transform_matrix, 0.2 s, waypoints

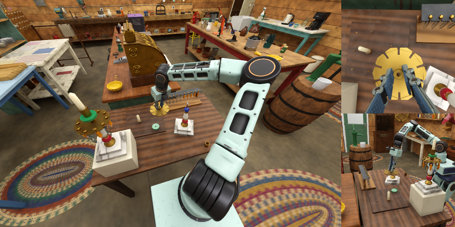R 547 41 994, 27 9 -96, 32 -95 1, 23. Base. Camera -3 114 1523, 65 -18 -74, -27 -96 0
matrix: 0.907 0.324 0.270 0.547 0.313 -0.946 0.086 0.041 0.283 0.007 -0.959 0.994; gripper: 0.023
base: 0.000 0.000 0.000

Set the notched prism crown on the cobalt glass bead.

matrix: 0.937 0.223 0.267 0.495 0.214 -0.975 0.060 0.004 0.274 0.001 -0.962 1.064; gripper: 0.013
